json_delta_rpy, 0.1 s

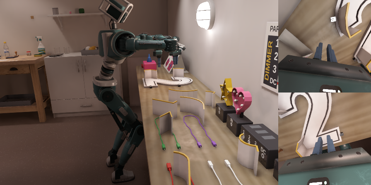R 347 -100 160, 1 0 -100, -38 -92 0, 16. L 590 110 124, 0 0 -100, -93 -38 0, 16. Base. Camera -342 -1827 494, 27 92 -28, 95 -30 -5

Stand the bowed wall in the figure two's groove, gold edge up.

{"right": {"position": {"x": 0.5, "y": -27.6, "z": -0.4}, "rotation": {"roll": 0.1, "pitch": 0.1, "yaw": -1.1}, "grip": 0.15}}
